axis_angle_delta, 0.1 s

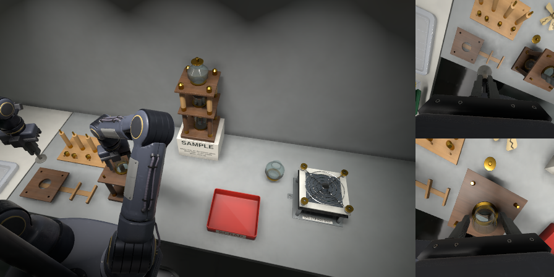R 408 26 993, 0 0 -100, 53 -85 0, 70. L 328 300 1113, 0 0 -100, 34 -94 0, 11. Base. Camera -123 -468 1887, 63 15 -77, 21 -98 -2

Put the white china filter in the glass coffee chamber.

right position: 0.0 0.0 0.9; rotation: 0.48 -0.81 0.33 0.1
left position: 0.2 -0.8 -0.2; rotation: -0.03 0.04 -1.00 1.5; gripper: 0.0
